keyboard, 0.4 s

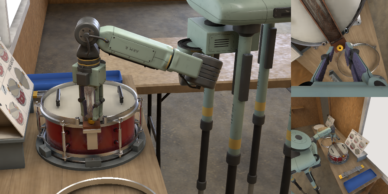R -158 630 1299, 0 100 0, 92 0 -38, 32. Base. Camera 1658, 0 41 91, 100 -1 0

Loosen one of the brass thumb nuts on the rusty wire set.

> d1 f19 s1
